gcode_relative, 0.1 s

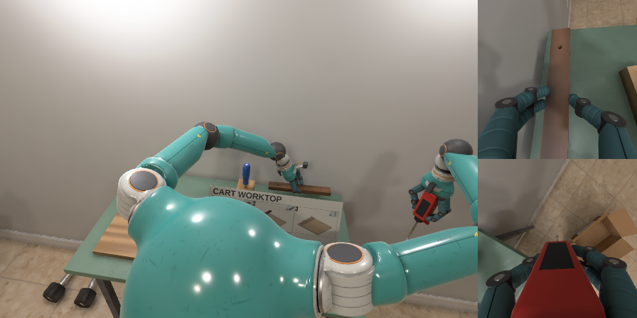R 529 -461 219, 2 -3 -100, -59 -81 2, 35, tips 0 -26 145, 12 26 146, -12 27 146. L 634 -42 69, 32 -42 -85, -93 -32 -19, 28, tips 0 24 145, 12 -19 147, -12 -24 146. Base. Camera -318 -168 886, 74 32 -60, 42 -91 3

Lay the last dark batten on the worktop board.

T1 G91 G1 X-9.4 Y-12.7 Z0.1 A0.0 B0.0 C0.0 S20.3
T2 G91 G1 X-5.5 Y0.0 Z22.0 A0.0 B0.0 C0.0 S13.8
